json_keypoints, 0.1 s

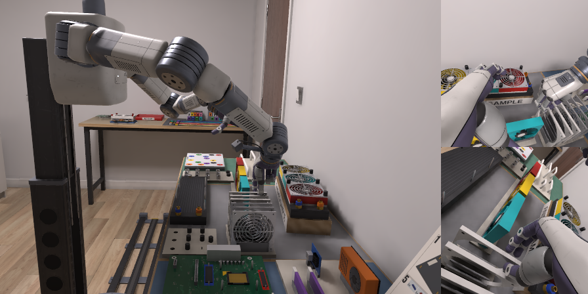R 594 -186 931, 0 1 -100, 0 100 1, 15, tips 15 32 125, 24 61 126, 6 62 125, -10 40 66, -21 39 60. L 534 -28 1079, 1 -70 -71, -100 -1 -1, 96, tips 16 36 107, 21 -130 107, 4 -130 108, -12 -130 105, -31 -125 83. Base. Camera 419 -1158 1299, 5 97 -22, 100 -4 3
{"right": {"points": [594.3, -186.9, 1050.8, 593.8, -203.6, 930.7, 593.9, -168.8, 930.9], "thumb": [15.0, 32.0, 124.5], "index": [23.8, 61.4, 125.6], "middle": [6.3, 62.2, 124.9], "ring": [-9.8, 39.9, 66.5], "little": [-20.8, 38.9, 59.9]}, "left": {"points": [532.8, 56.4, 1164.5, 476.0, -28.5, 1079.0, 592.0, -27.7, 1079.7], "thumb": [15.5, 36.1, 106.6], "index": [21.3, -129.5, 107.1], "middle": [4.1, -130.0, 108.0], "ring": [-12.2, -130.5, 104.9], "little": [-30.9, -124.9, 83.3]}, "base": [0.0, 0.0, 0.000]}

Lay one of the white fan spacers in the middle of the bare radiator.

{"right": {"points": [594.5, -187.1, 1050.9, 594.1, -199.6, 930.9, 594.2, -173.3, 931.0], "thumb": [15.0, 38.0, 124.5], "index": [23.8, 55.4, 125.7], "middle": [6.3, 58.2, 125.9], "ring": [-9.9, 39.9, 65.9], "little": [-21.3, 38.9, 59.9]}, "left": {"points": [533.2, 56.3, 1164.4, 476.2, -28.6, 1078.9, 592.2, -27.7, 1079.5], "thumb": [15.0, 35.9, 106.9], "index": [21.3, -128.5, 108.1], "middle": [4.1, -129.0, 109.0], "ring": [-12.1, -130.2, 105.0], "little": [-30.9, -124.9, 84.3]}, "base": [0.0, 0.1, 0.000]}
